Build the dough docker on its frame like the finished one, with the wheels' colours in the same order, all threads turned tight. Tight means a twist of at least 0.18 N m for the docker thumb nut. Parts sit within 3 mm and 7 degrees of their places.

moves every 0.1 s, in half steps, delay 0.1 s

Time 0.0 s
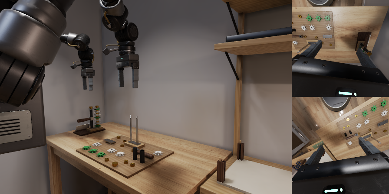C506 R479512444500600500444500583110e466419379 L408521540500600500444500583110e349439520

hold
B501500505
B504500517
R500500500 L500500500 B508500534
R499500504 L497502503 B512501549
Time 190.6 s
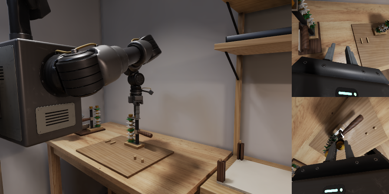C506 R484560512500600500520500402024e500473454 L392566555563571533547500412033e291494521

R500502500500596500500e498494499
R500502500500574500500
R500500500500558500500
R500500500500554500500e500502500
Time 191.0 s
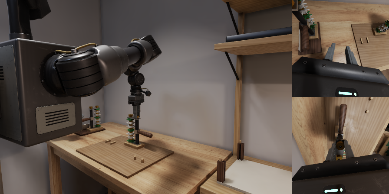C506 R484560512500600500454500411024e500473454 L392566555563571533547500412033e291494521

R500500500500552500500e498496499
R500500500500554500500
R500500500500554500500e500500500
R500500500500554500500e498496499
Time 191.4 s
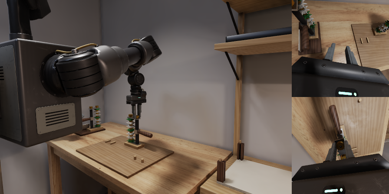C506 R484560512500600500425500434024e500474454 L392566555563571533547500412033e291494521

R500500500500552500500
R500500500500552500500
R500500500500552500500e500498500
R500500500500550500500
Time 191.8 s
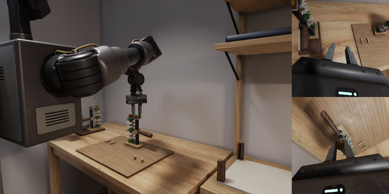C506 R484560512500600500406500466024e500474454 L392566556563571533547500412033e291494521

R500500500500486500500e503504499
hold
hold
hold
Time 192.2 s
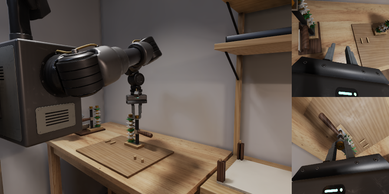C506 R484560512500600500405500469025e500475454 L392566556563571533547500412033e291494521

hold
R501500498500512500490e498494499
R501500498500524500490
R501500498500532500490e498494499
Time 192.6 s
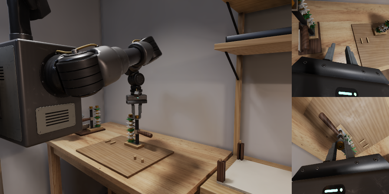C506 R484560512500600500404500473025e500474454 L392566556563571533547500412033e291494521

R500500500500532500500
R500500500500522500500
R500500500500512500500
hold
